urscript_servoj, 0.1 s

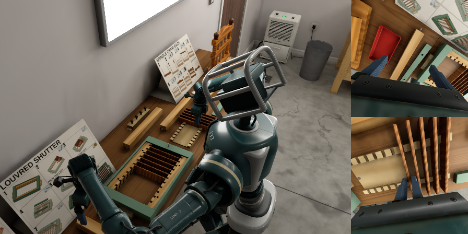R joints 111 82 -124 127 -95 78 -135, 329 -342 50, -1 0 -100, -1 -100 0, 13. L joints 112 77 -101 103 -83 99 -139, 410 413 186, 1 0 -100, 26 -97 0, 110. Torso joints 376. Base. Camera -104 829 1075, 34 -70 -63, -89 -46 3
servoj([1.9435, 1.4384, -2.1634, 2.2226, -1.6644, 1.3686, -2.3545]) # right
rq_move(225) # right
servoj([1.9550, 1.3403, -1.7547, 1.7946, -1.4440, 1.7310, -2.4202]) # left
rq_move(0) # left
set_torso([0.376])
set_base([0.000, 0.000, 0.0000])

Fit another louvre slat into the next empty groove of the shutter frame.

servoj([1.9130, 1.4288, -2.1755, 2.2129, -1.6889, 1.3337, -2.3499]) # right
